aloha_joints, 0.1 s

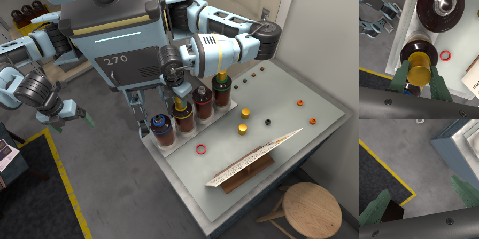R joints 124 47 -99 117 -72 90 -111, 378 -197 285, 0 0 -100, 0 100 0, 110. L joints 101 48 -80 132 98 -98 32, 313 178 233, 0 0 -100, 80 59 0, 35. Torso joints 506. Base. Camera 811 207 910, -53 -5 -85, 13 98 -14
[1.766, 0.834, -1.396, 2.311, 1.707, -1.704, 0.552, 0.32, 2.159, 0.819, -1.725, 2.051, -1.255, 1.575, -1.929, 1.00, 0.506, 0.000, 0.000, 0.000]

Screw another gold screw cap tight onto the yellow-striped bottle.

[1.735, 0.835, -1.396, 2.320, 1.672, -1.700, 0.063, 0.00, 2.164, 0.817, -1.722, 2.049, -1.253, 1.578, -1.928, 1.00, 0.505, 0.000, 0.000, 0.000]
